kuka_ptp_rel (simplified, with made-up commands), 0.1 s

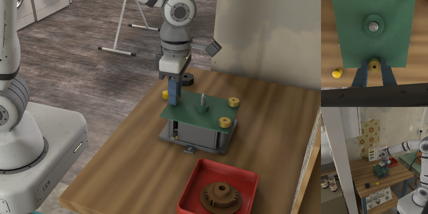R joints -24 7 117 0 56 -157, 438 168 946, 0 0 -100, 1 -100 0, 23. Torso joints 385. Base. Camera 641 -534 1412, -27 78 -56, 95 33 0

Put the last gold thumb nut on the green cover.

PTP_REL {A1 0.15, A2 -0.26, A3 0.24, A4 0.05, A5 -0.10, A6 12.69}
GRIP(0.5)
